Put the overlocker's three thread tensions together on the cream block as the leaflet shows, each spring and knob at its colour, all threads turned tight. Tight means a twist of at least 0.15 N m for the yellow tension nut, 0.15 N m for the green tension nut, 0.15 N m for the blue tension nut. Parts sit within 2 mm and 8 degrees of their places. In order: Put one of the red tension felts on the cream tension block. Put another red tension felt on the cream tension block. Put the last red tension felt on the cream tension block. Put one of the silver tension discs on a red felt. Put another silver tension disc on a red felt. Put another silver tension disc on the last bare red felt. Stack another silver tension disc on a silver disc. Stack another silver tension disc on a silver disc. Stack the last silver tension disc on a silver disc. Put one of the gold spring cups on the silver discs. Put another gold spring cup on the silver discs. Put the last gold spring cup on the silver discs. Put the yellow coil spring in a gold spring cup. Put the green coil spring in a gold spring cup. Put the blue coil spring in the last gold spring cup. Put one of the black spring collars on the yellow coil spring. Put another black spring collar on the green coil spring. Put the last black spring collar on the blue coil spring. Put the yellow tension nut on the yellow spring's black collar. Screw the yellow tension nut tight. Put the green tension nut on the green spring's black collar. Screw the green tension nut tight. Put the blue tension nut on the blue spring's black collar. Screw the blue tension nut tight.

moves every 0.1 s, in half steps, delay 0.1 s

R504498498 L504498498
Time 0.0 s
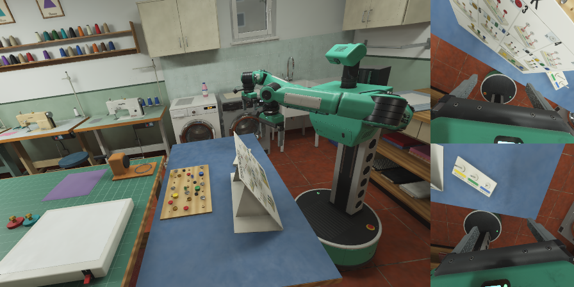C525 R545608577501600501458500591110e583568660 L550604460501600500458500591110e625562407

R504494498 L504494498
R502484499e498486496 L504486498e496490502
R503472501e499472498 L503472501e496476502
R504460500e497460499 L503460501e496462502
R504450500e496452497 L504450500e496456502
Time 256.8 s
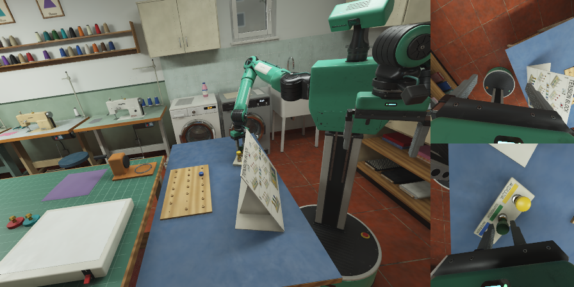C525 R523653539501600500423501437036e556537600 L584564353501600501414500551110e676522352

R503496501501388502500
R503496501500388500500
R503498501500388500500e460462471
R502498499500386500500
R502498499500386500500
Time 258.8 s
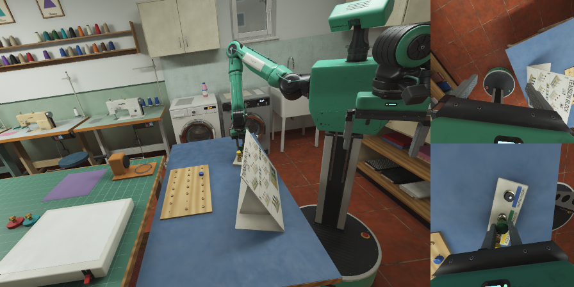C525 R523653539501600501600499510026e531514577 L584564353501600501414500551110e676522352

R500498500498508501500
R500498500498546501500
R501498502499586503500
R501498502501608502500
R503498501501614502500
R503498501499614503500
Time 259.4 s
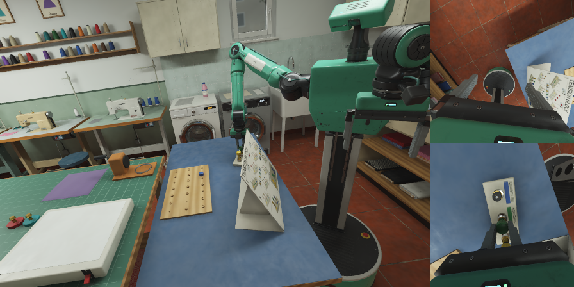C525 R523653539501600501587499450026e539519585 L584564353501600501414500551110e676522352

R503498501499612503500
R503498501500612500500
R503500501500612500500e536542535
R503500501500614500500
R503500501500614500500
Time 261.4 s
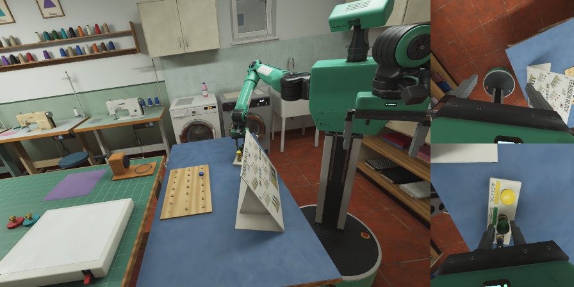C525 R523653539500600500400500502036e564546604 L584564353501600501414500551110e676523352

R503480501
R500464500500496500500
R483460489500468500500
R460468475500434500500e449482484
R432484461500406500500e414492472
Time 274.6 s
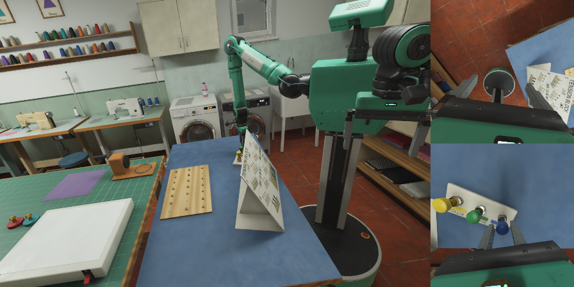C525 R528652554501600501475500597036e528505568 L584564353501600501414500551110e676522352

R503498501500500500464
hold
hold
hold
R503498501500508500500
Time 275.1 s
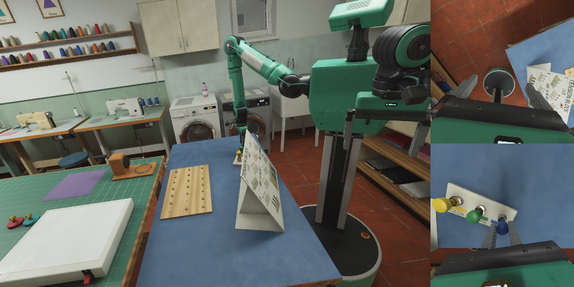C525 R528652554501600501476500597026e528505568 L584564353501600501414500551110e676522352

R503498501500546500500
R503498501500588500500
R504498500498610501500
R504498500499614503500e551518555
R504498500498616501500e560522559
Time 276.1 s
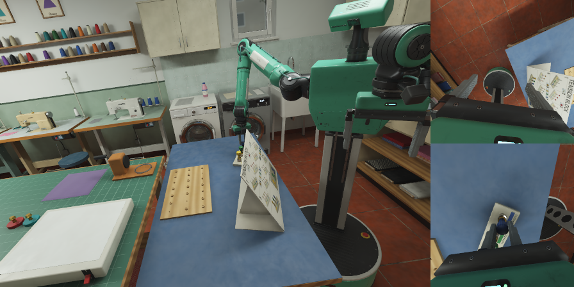C525 R528652555501600501600499503026e552514590 L584564353501600501414500551110e676522352

R503500496499612503500e538528530
R501500497499614503500e512512510
R501498497499614503500e497500499
R501498497499614503500e497502499
R499498498501614502500e495500498
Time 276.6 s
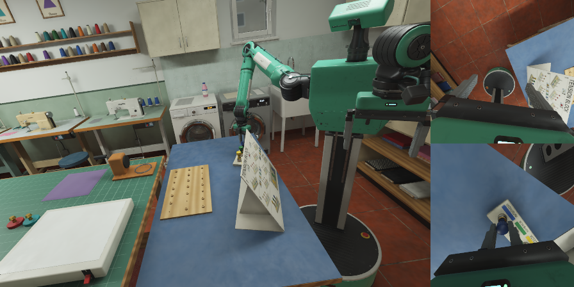C525 R528652555501600501553500415026e556517594 L584564353501600501414500551110e676522352

R499498498501616502500e501504502
R499498498501614502500e498502501
R498498501501614502500e498502501
R498498501501614502500e498502501
R498498501501616502500e501504502
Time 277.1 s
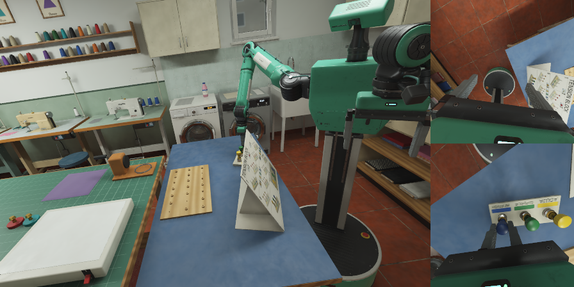C525 R528652554501600500453501412026e556518594 L584564353501600501414500551110e676522352

R499498503501614502500e496500497
R499498503501614502500e500502500
R500498504501614502500e504506503
R500498504501616502500
R502498504501614502500
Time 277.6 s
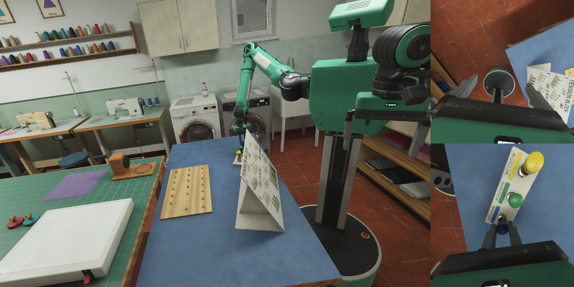C525 R528652554501600500400501496026e559520596 L584565353501600501414500551110e676522352

R503498505500606500500
R505498504500570500500
hold
hold
hold
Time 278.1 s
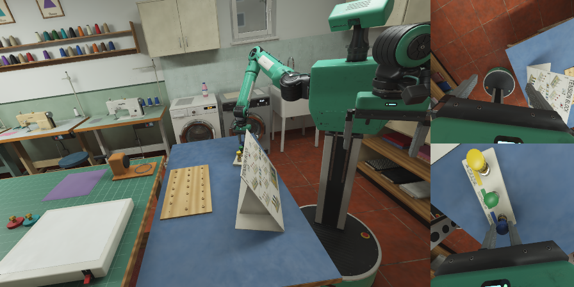C525 R527652554501600500411500546026e567526600 L584564353501600501414500551110e676522352

R505498504502500499510
hold
R504498503501498502500
hold
R502498499500474500500
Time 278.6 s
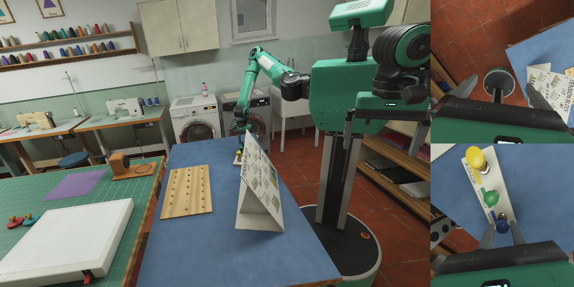C525 R528652554500600501411500546036e567526600 L584564353501600501414500551110e676522352

R501498502500430500500
R501498502500396500500
R500498500500386500500
R502498499500384500500
R503498501500386500500e436460454
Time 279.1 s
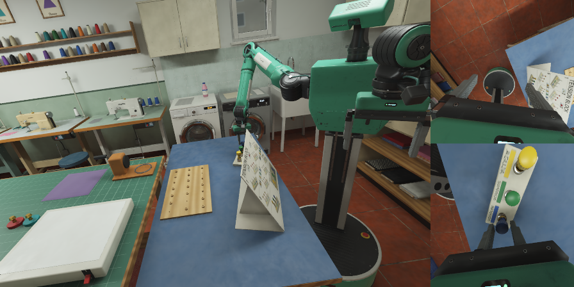C525 R528652554501600501411501454036e554517592 L584565353501600501414500551110e676522352

R503498501500386500500
R501498502501384502500e434466446
R500498500501384502500
R502498499500386500500
R503498501500386500500
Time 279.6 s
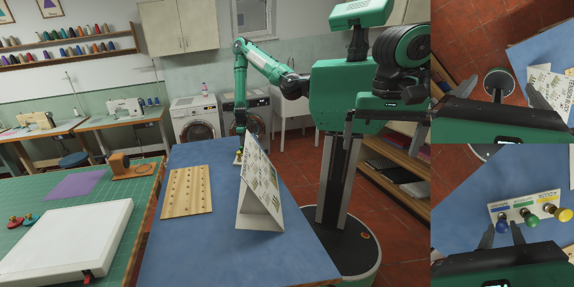C525 R528652554501600501485501401036e538508579 L584565353501600501414500551110e676522352

R503498501500386500500e451484449
R503498501500384500500
R503498501500386500500
R502498499500388500500e481498481
R503500501500386500500e489502492
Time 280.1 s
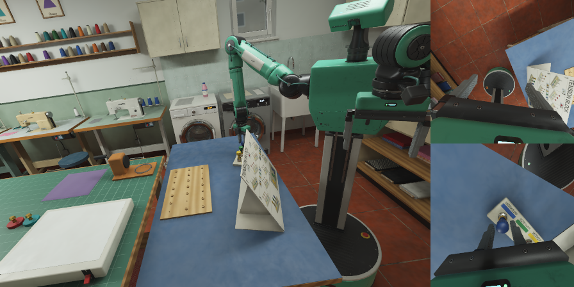C525 R528652554501600501578500437036e529505569 L584565353501600501414500551110e676522352

R503500501500386500500e495502498
R503498501500384500500e495500496
R503498501500386500500e495500494
R503498501500386500500e495500494
R503498501502386499500e496502497
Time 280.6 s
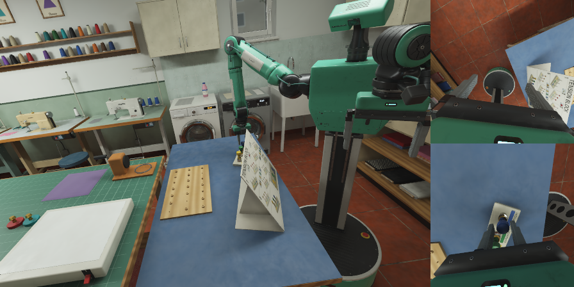C525 R528653554500600500594499535036e528505568 L584564353501600501414500551110e676522352

R503498501502384499500e497502499
R503500501500384500500e496502497
R503500501500384500500e496502497
R503498501500386500500e496500497
R503498501500386500500e497500499
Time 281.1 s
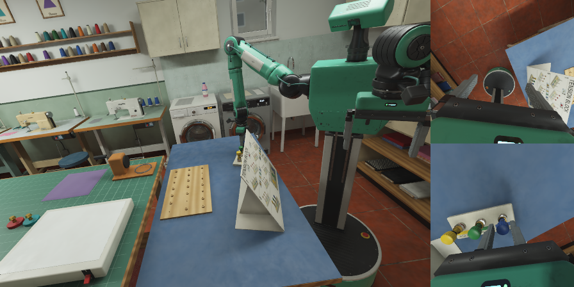C525 R528653554500600500516500599036e529505569 L584564353501600501414500551110e676522352

R503498501500410500500e500502500
R503498501500454500500
R503498501
hold
hold
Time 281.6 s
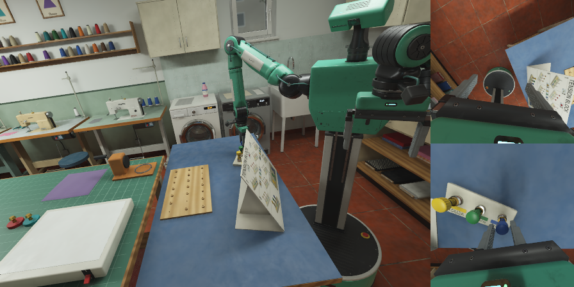C525 R528653554501600500475500597036e529505569 L584564353501600501414500551110e676522352

hold
R503498501500500500464
hold
hold
hold
R503498501500508500500
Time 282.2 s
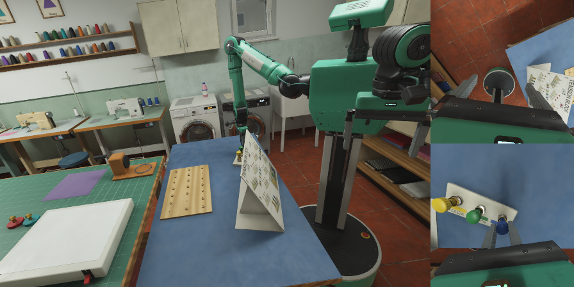C525 R528653554501600500475500597026e529505569 L584564353501600501414500551110e676522352

R503498501501546502500
R503498501501588502500
R503498501500610500500
R503498501500616500500
R504498500498616501500
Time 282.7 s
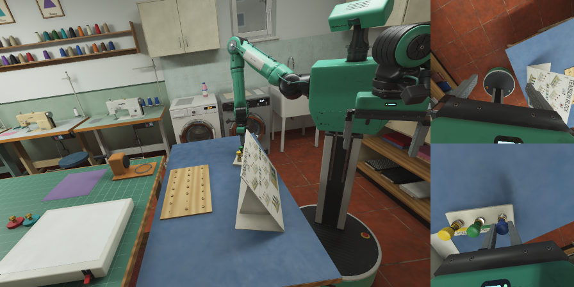C525 R528653555501600501547499588026e536507576 L584564353501600501414500551110e676522352

R504498500498614501500
R504498498498614501500
R504498498498614501500
R504498498499616503500
R504498498499614503500
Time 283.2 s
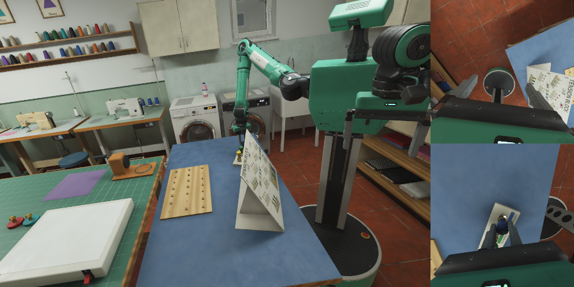C525 R528653555501600501600499503026e552515591 L584564353501600501414500551110e676522352

R503498496498614501500e533526526
R501498497498614501500e508508507
R501498497499614503500e496500497
R501498497499614503500e497500499
R499498498501614502500e495500498
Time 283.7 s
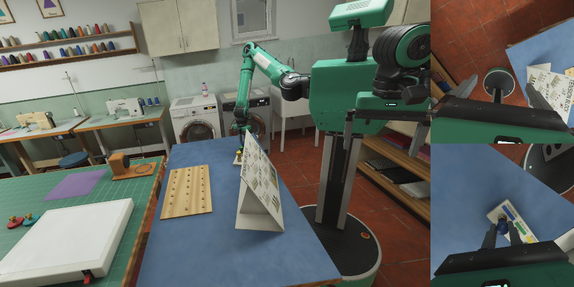C525 R528653554501600501553500415026e556518594 L584564353501600501414500551110e676522352

R500498500501614502500e501504502
R500498500501614502500e500502500
R500498500501614502500e501502502
R500498500501616502500e498500501
R498498501501616502500e495498498
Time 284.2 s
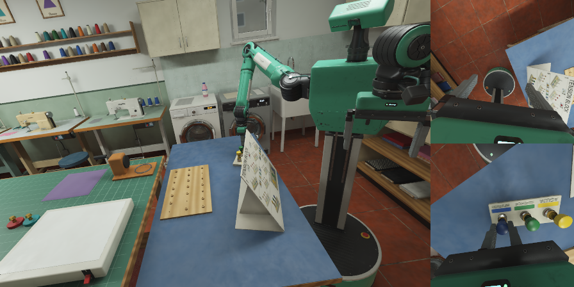C525 R528653554501600501453501412026e556518594 L584564353501600501414500551110e676522352

R499498503501614502500e497500499
R499498503501614502500e496498497
R501498502501616502500e508508507
R502498504501614502500
R502498504500616500500
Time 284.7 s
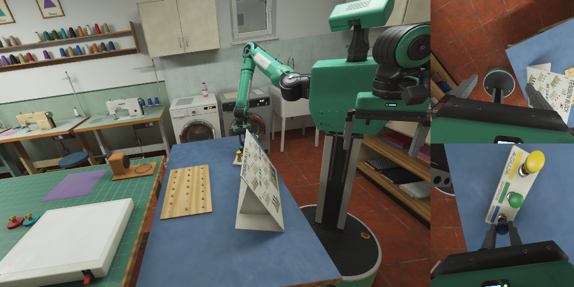C525 R528653554501600501400501495026e559520596 L583565353501600501414500551110e676522352

R502498504500608500500
R504498503501570502500
hold
R504498503500504500500
hold
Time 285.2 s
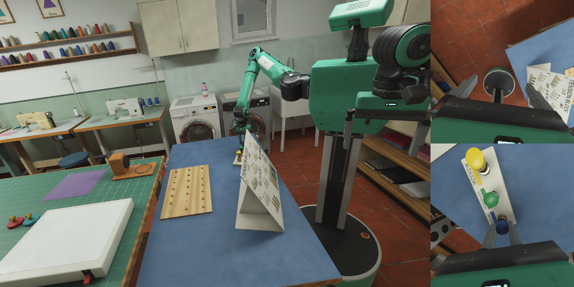C525 R528653554501600501411500546026e566527600 L584564353501600501414500551110e676522352

hold
R504498503500500500510
hold
R504498503
hold
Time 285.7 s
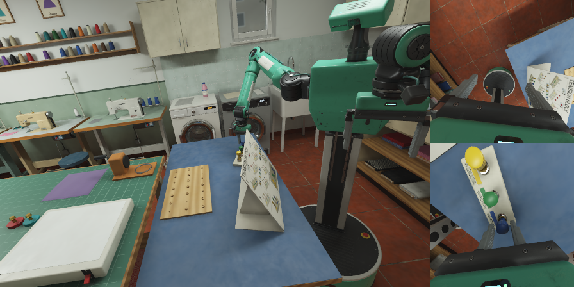C525 R528653554501600501411500546036e567527600 L584564353501600501414500551110e676522352

R503498501500492500500
R503498501500452500500
R503498501500410500500
R502498499500390500500
R500498500500386500500
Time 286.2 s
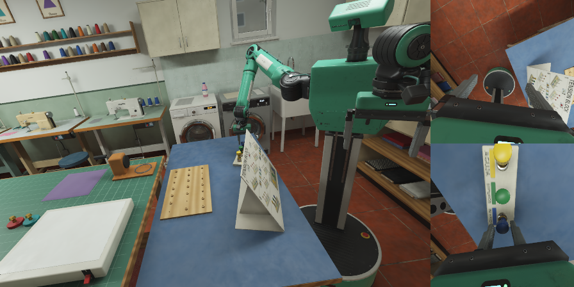C525 R528653554501600501400501494036e559520596 L584564353501600501414500551110e676522352

R500498500500386500500e437458456
R503498501500384500500
R503498501500386500500e436464450
R503498501500386500500
R502498499498386501500e439472446
